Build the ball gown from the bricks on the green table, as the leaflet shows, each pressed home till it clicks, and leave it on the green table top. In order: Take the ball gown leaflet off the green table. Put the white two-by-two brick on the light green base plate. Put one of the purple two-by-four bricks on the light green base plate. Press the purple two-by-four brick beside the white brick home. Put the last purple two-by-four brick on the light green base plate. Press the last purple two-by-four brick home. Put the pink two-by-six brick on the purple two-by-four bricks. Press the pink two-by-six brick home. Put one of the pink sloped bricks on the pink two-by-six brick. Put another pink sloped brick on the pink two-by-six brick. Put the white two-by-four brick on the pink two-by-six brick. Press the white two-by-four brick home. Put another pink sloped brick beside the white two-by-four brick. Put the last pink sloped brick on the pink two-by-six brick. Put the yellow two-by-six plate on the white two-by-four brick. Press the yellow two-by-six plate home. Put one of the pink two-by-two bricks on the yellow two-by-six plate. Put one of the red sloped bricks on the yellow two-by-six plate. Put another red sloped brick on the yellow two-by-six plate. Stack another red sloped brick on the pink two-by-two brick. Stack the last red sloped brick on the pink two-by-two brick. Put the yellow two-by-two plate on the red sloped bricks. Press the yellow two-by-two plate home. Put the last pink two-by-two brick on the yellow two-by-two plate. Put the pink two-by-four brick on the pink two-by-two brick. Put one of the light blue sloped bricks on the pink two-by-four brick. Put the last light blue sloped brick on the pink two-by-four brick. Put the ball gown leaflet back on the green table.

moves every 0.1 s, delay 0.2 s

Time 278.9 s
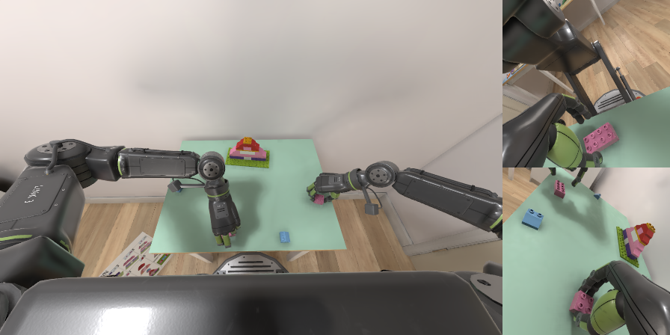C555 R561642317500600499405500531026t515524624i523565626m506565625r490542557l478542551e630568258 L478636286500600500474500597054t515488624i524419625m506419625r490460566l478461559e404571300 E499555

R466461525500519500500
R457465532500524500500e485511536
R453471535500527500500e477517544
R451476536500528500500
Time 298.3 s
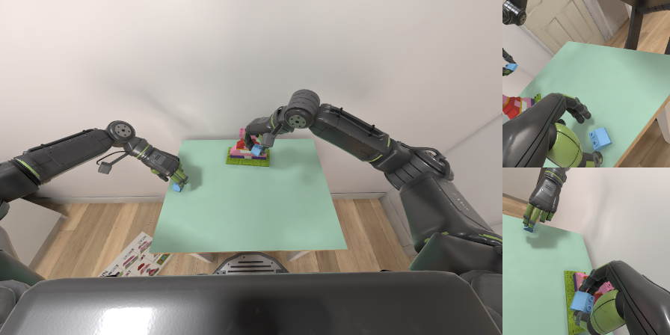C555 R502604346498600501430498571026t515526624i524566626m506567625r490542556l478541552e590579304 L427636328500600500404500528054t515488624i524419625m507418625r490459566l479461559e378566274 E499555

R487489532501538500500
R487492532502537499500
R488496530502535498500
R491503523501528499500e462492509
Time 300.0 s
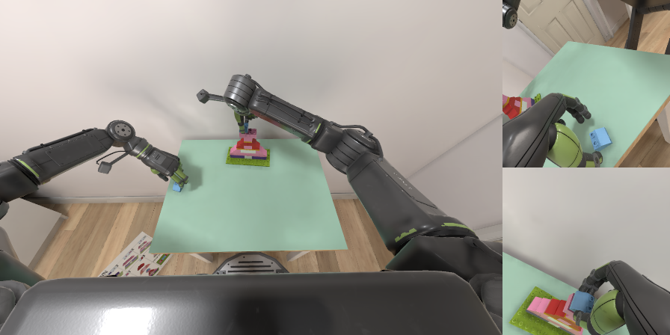C555 R492604368498600502511498599026t515526624i523566625m507567625r490543555l478541551e559576313 L428636328500600500404500528054t515488624i524419625m507418625r490459566l479461559e379566274 E499555

R503503500
R504504501
R504505501
R504507501
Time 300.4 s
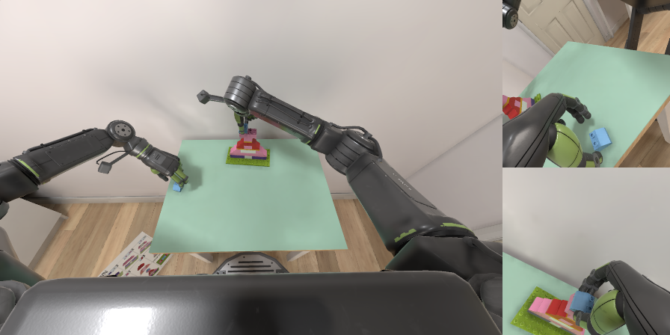C555 R492604369497600502511498599026t515525624i523566625m507566625r490543555l478541551e560576314 L428636329500600500404500528054t515488624i524419625m507418625r490459566l479461559e379566274 E499555

R504508501
R504510500
R504512500
R504514500i499487497m499489496
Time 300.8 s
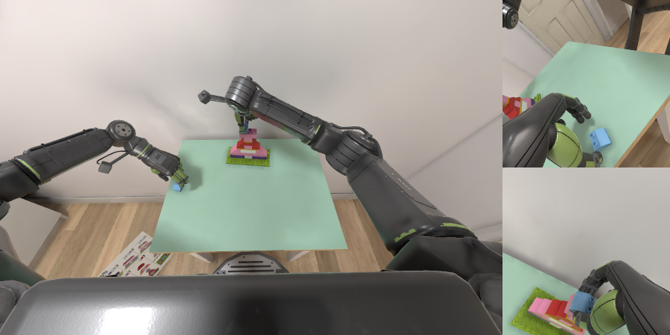C555 R492605369497600503511498599026t516525624i523565625m507566625r490543555l478541551e560576314 L428636329500600500404500528054t515488624i524419625m507418625r490459566l479461559e379566275 E499555

R501499500500500500500
hold
hold
hold
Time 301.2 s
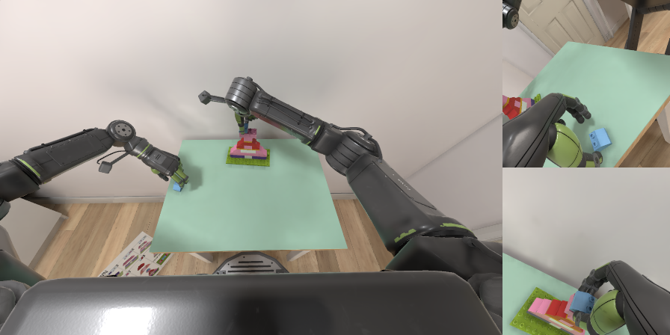C555 R492604369497600503511498599026t516525624i524565626m506566625r490543555l478541551e560576314 L428636329500600500404500528054t515488624i524419625m507418625r490459566l479461559e379566275 E499555

hold
hold
hold
hold
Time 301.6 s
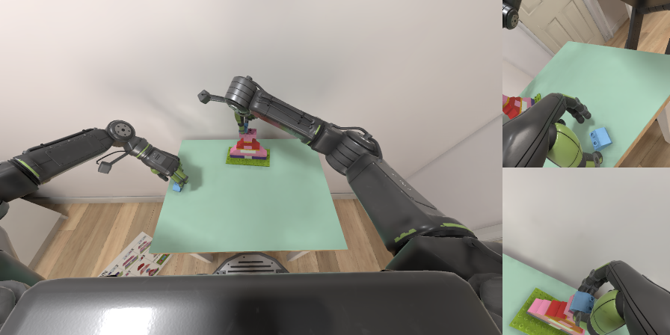C555 R492605369497600503511498599026t515525624i524565626m506566625r490543555l478541551e560576313 L428636328500600500404500528054t515488624i524419625m507418625r490459566l479461559e379566274 E499555

hold
R501499499500500501500
R502498498501499502500
R502497498501498503500
R501498499
R501500500
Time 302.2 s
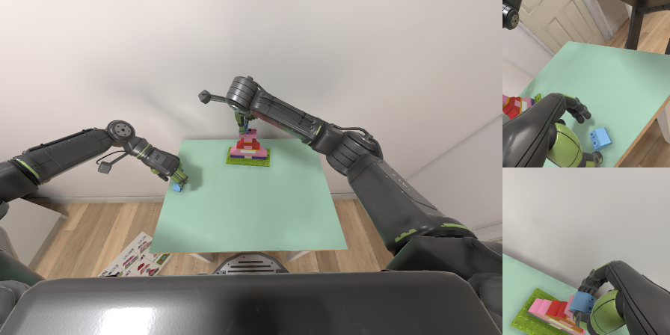C555 R492604369495600503510497599026t515525624i524565626m506566625r490543555l478541551e561577313 L428636328500600500404500528054t515488624i524419625m507418625r490459566l479461559e379566274 E499555

R500500499
R500499498
R500499497
hold
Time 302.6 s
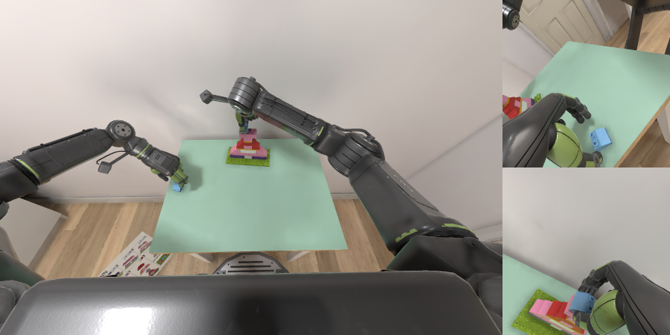C555 R492605369494600503509497600026t515525624i524565626m506566625r490543555l478541551e561577313 L428636328500600500404500528054t515488624i524419625m507418625r490459566l479461559e379566274 E499555

R503500498
Rt503527492i498486495m499488495
R503500500
hold
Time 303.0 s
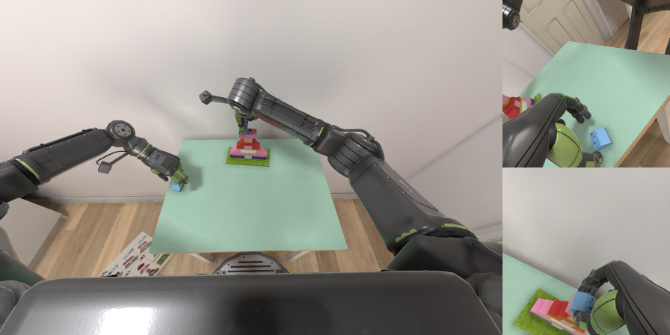C555 R492605368494600504509497600026t515525624i524565626m506566625r490543555l478541551e562577313 L428636328500600500404500528054t515488624i524419625m507418625r490459566l479461559e379566274 E499555

R502500501
R501500501
hold
R500500499
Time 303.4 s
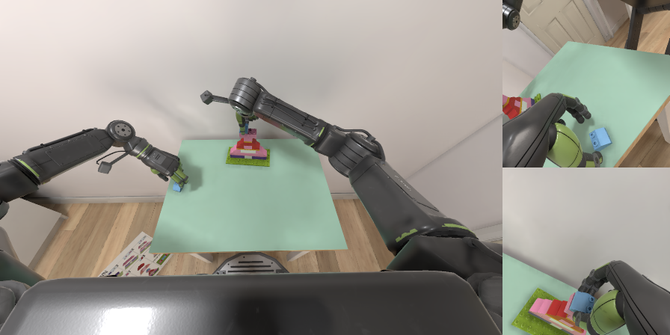C555 R492605369494600503509497600026t516524624i524565625m506565624r490543555l478541551e562577313 L428636329500600500404500528054t515488624i524419625m507418625r490459566l479461559e379566274 E499555

R500501498
R500503498
R500504498
R500505498
